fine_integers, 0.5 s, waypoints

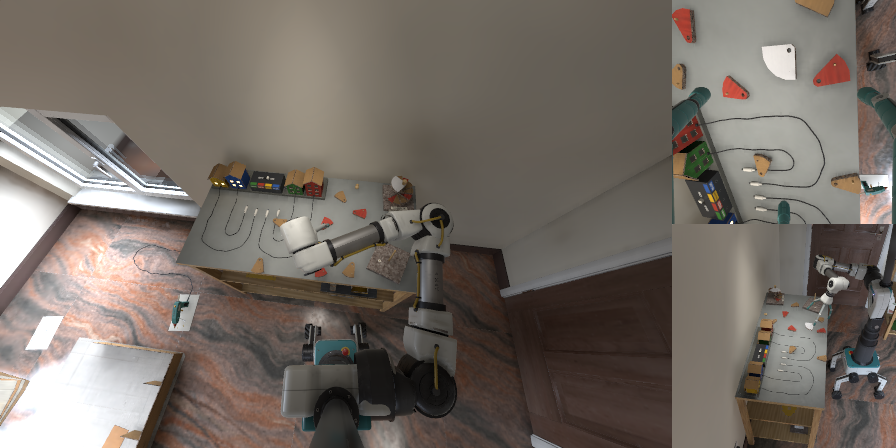R 473 94 185, 32 3 -95, -64 74 -19, 175, tips 0 -96 200, 83 48 200, -83 48 200. Base. Camera 144 -5 965, 46 -1 -89, -2 -100 0
47318,9366,18472,-10213,26349,-1282,17490,0,-9622,19956,8328,4803,19959,-8333,4804,19957,0,0,0

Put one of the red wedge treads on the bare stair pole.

40349,6223,21988,-11650,29149,21,17490,0,-9617,19958,8319,4795,19963,-8318,4795,19963,-1,1,0
